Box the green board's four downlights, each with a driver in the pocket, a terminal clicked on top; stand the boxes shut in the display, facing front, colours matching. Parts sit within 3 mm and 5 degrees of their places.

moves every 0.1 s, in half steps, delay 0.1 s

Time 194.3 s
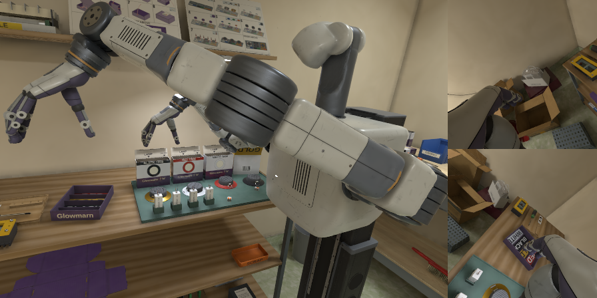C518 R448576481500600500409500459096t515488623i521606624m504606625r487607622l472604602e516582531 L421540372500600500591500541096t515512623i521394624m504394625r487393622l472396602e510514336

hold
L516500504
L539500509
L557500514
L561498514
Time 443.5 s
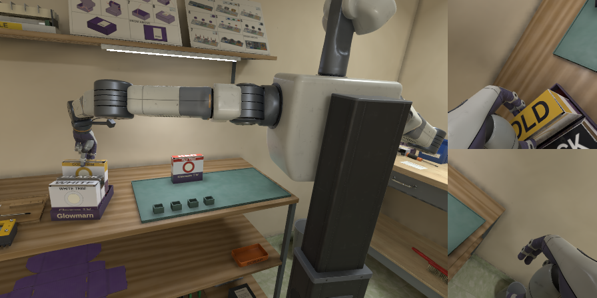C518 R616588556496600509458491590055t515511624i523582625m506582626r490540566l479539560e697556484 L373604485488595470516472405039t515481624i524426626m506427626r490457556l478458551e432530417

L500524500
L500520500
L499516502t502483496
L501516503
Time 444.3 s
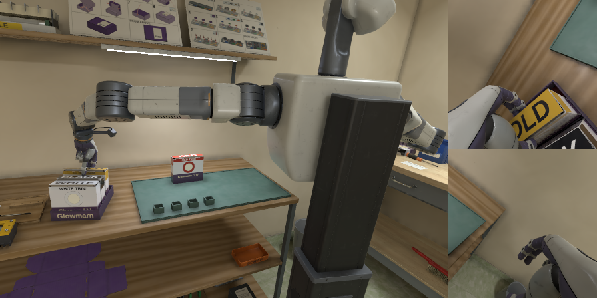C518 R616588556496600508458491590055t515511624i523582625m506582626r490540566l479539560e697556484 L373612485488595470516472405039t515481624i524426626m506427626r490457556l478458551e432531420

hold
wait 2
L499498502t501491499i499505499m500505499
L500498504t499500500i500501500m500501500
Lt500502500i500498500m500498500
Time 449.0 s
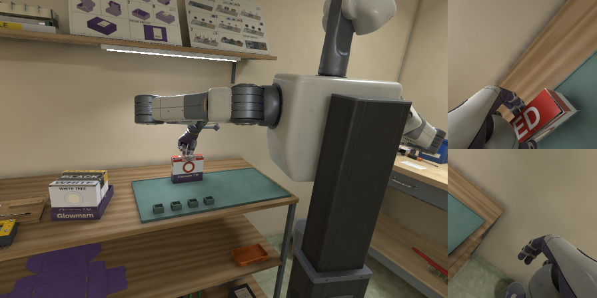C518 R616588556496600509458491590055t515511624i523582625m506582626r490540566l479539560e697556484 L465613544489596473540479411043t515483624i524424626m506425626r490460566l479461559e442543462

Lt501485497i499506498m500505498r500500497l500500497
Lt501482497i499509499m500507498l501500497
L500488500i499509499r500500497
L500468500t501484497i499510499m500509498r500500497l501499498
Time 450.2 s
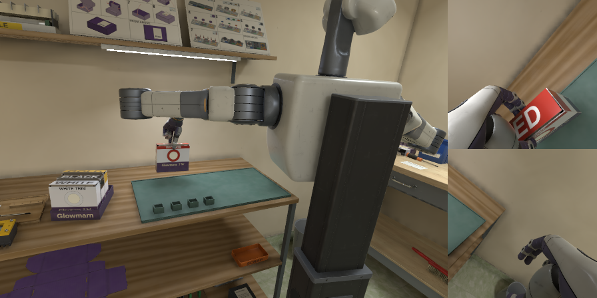C518 R616588556496600509458491590055t515511624i523582625m506582626r490540566l479539560e697556484 L445597535489596473535478409040t515481624i524426626m507426625r490459558l479460553e435535447

L378500449499512497500
L375502447498512499500r500499499
L375502447498510499500
L375502447498510499500
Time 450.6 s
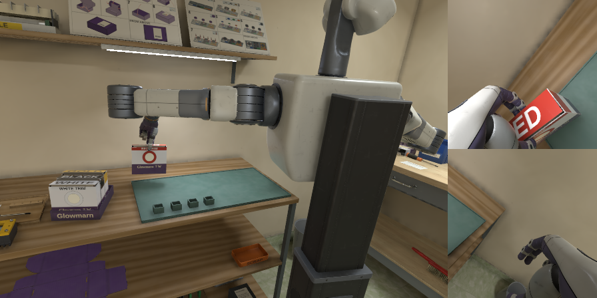C518 R616588556496600509458491590055t515511624i523582625m506582626r490540566l479539560e697556484 L420597525489595472528476407040t514481624i524426626m507426625r490458557l478459551e432533434

L377500448499510497500
L377500448499512497500
L377500448498510499500
L377502446498510499500
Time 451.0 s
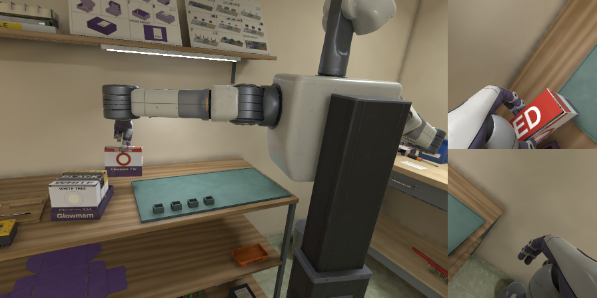C518 R616588556496600509458491590055t515511624i523582625m506582626r490540566l479539560e697556484 L396597515489595472521475406040t514481624i524426626m507426625r490458556l478459551e432532429

L390504447498510499500
L410508444
L443512444499506502500
L476514447
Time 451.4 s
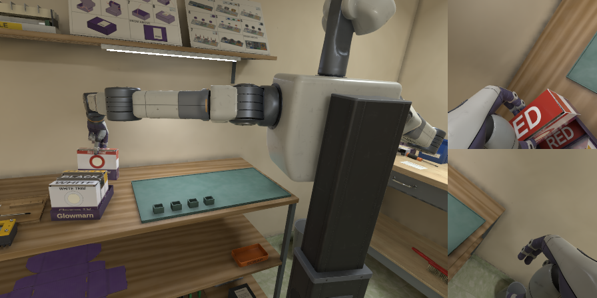C518 R616588556496600509458491590055t515511624i523582625m506582626r490540566l479539560e697556484 L374598505489595472515474405040t514481624i524426626m507426625r490458556l478459551e432534433

L495512459
L505506478500500500500
hold
hold
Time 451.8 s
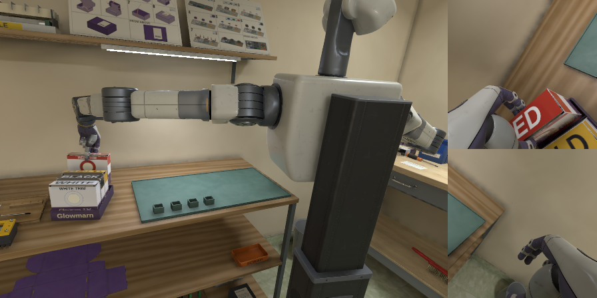C518 R616588556496600509458491590055t515511624i523582625m506582626r490540566l479539560e697556484 L371601497487595472514474404040t514481624i524426626m507426625r490458556l478459551e432534428

Lt502484497m499509497r500499500l500499500
hold
L500502496499498497500
L501508492500496496500
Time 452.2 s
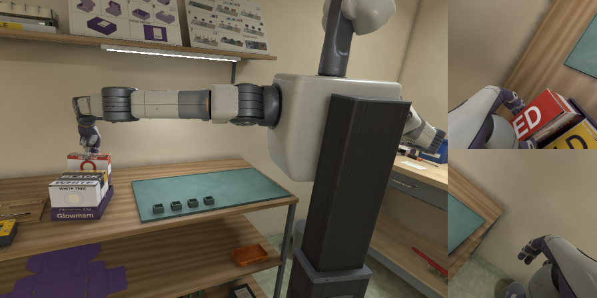C518 R616588556496600508458491590055t515511624i523582625m506582626r490540566l479539560e697556484 L371601497487595472514474405040t515481624i524426626m506426625r490457556l478458551e432534428

L500518494500496496500
L500524496e500500506
L500528500
L500526504
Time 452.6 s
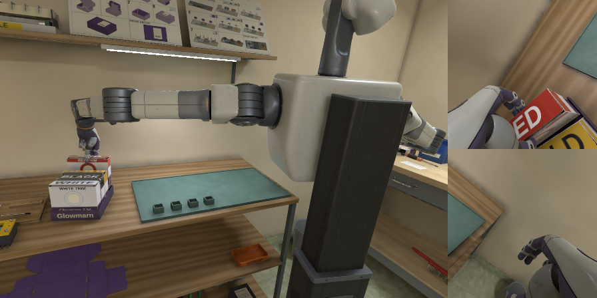C518 R616588556496600509458491590055t515511624i523582625m506582626r490540566l479539560e697556484 L371604496490595471516473405040t515481624i523426626m506426625r490457556l478458551e432535429

L501526503
L500522500
L500520500
L500518500
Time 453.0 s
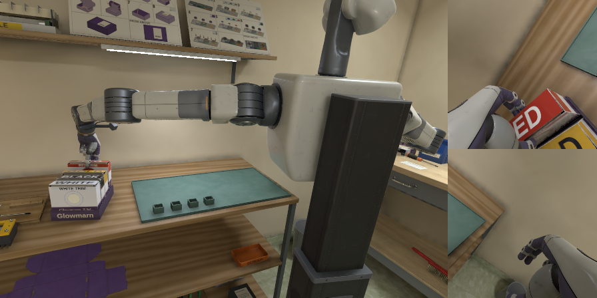C518 R616588556496600508458491590055t515511624i523582625m506582626r490540566l479539560e697556484 L371609496490595471515473405040t515481624i523426625m506426625r490457556l478458551e432536431

L501518498
L501516498
hold
hold
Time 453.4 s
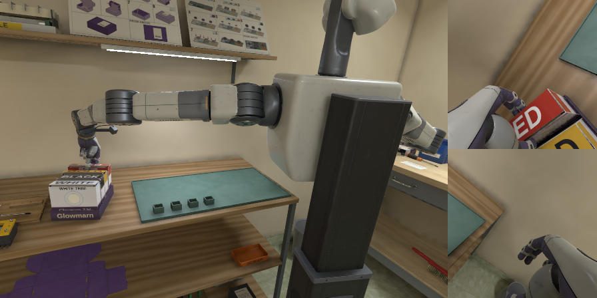C518 R616588556496600509458491590055t515511624i523582625m506582626r490540566l479539560e697556484 L371613496490595471515473405040t515481624i523426625m506426625r490457556l478458551e432537432

hold
L501498503t501487498i500507499m500507498
L500498506t500496500i500502500m500502500
Lt500501500i500499500m500499500
L501494503t500503500i500497500m500497500
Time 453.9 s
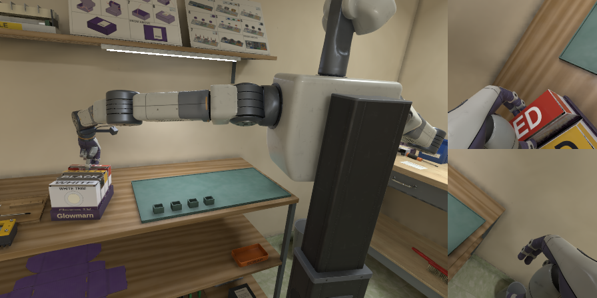C518 R616588556496600509458491590055t515511624i523582625m506582626r490540566l479539560e697556484 L371613496490595471515473405041t514482625i524426626m506426625r490457556l478458551e432537432

L502472496t500504500i500494500m500495500
L503448488504500500500t501504500m500495500r500502503l501502502
L501436470522500494500r500503504l500501503
L504442452540498486500t501501500r500502507l500501504
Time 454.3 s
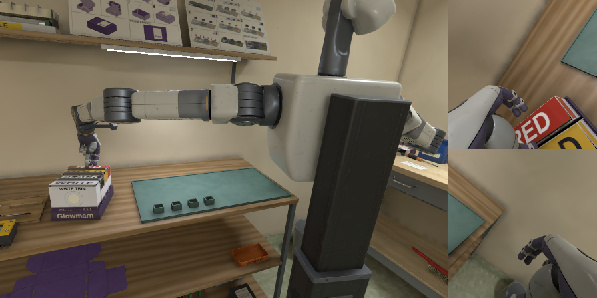C518 R616588556496600508458491590055t515511624i523582625m506582626r490540566l479539560e697556484 L371607496490596473515475404051t515487625i524420626m506421625r490458558l478459552e432535430

L504462437545498484500l500501503
L505484435538498487500r500500504l501502504
L504498454522500494500r500500502
L501502481508500497500r500500502l501501503
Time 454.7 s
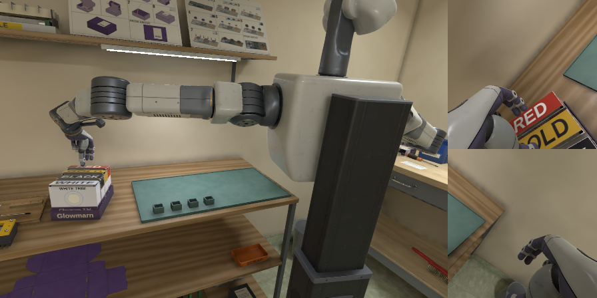C518 R616588556496600509458491590055t515511624i523582625m506582626r490540566l479539560e697556484 L372600485499600500515500401053t515487625i524420626m506420625r490460564l478461557e432528413

hold
hold
hold
L500516500t500495500i500505500m500505500
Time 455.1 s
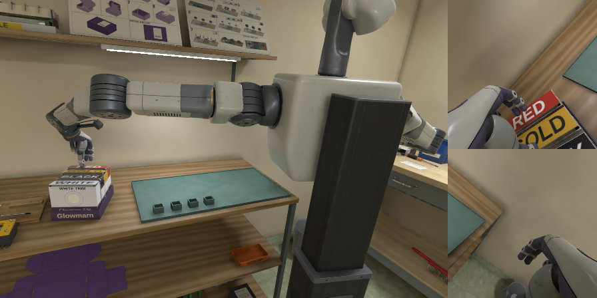C518 R616588556496600508458491590055t515511624i523582625m506582626r490540566l479539560e697556484 L373601484500600501515501401052t515487625i524420626m506420625r490460566l479461559e433527411

L500532500
L500538500t500495500i500505500m500505500
L500532500t500496500i500505500m500504500
L500524500t500496500m500503500
